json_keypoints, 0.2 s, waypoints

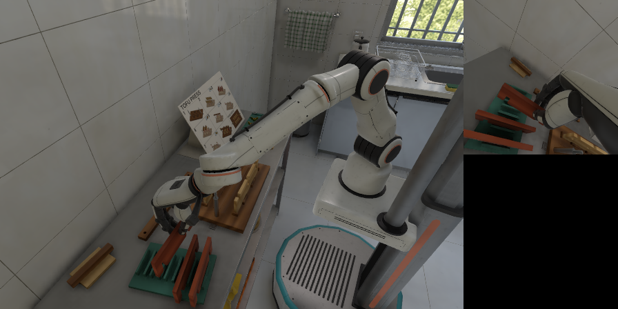R 486 565 157, 0 0 -100, 99 15 0, 6, tips 22 53 176, 34 80 178, 10 80 178, -14 58 82, -30 58 74. Base. Camera 114 884 799, 40 -67 -63, -86 -51 0
{"arm": {"points": [485.7, 564.5, 276.9, 473.4, 562.6, 156.9, 498.8, 566.5, 157.0], "thumb": [21.9, 52.7, 176.3], "index": [33.6, 79.9, 177.6], "middle": [10.4, 79.5, 177.9], "ring": [-13.7, 57.8, 82.3], "little": [-30.3, 58.1, 74.4]}, "base": [0.0, 0.0, 0.000]}

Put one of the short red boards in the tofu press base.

{"arm": {"points": [477.2, 494.9, 307.5, 467.3, 497.7, 187.6, 486.4, 491.7, 187.5], "thumb": [25.3, 86.2, 162.1], "index": [30.4, 64.0, 171.2], "middle": [8.1, 63.0, 169.3], "ring": [-14.4, 61.2, 79.5], "little": [-30.2, 58.7, 72.9]}, "base": [-0.1, -0.3, 0.000]}
